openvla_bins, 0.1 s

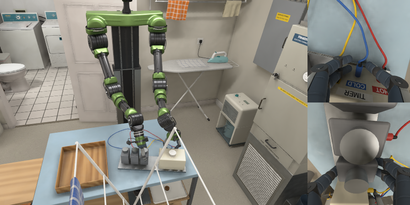R -57 319 1244, 19 81 56, -12 -55 83, 64, tips 0 -45 144, 12 38 146, -12 35 146. L 112 309 1304, -12 88 46, 99 7 12, 27, tips 0 23 145, 12 -22 146, -12 -21 146. Base. Camera 1889, 4 -83 -55

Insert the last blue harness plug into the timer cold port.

128 128 128 128 128 128 98 128 128 128 128 128 128 128 128 128 128 128 128 128 128 128 53 128 127 128 128 128 128 128 130 128 128 128 128
